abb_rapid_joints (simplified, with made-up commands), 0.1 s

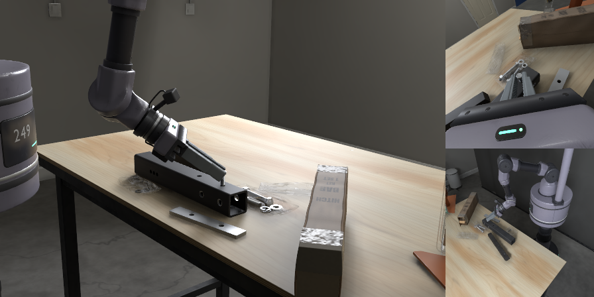R joints -7 67 124 20 -76 23, 543 68 81, 80 11 -59, 12 -99 -3, 15. Torso joints 273. Camera 644 -1002 433, -8 96 -27, 100 9 1
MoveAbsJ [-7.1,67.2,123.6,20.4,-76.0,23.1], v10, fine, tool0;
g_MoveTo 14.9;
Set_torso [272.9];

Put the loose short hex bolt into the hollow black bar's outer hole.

MoveAbsJ [-7.1,67.5,123.4,20.4,-76.1,23.2], v20, fine, tool0;
g_MoveTo 0.0;
